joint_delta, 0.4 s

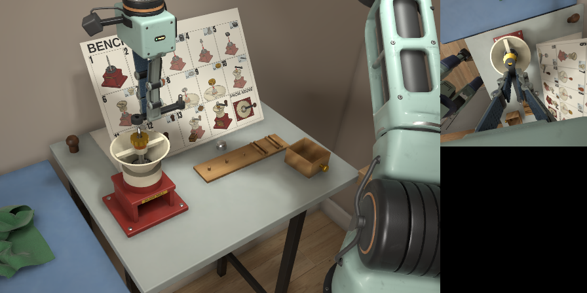R joints -111 -54 -88 96 -54 88 -37, 490 -125 238, 0 0 -100, 90 -44 0, 13. Torso joints 425. Base. Camera 82 413 679, 34 -71 -62, -88 -47 5

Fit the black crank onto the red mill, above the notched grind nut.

R499497495500502502504494 B500500500
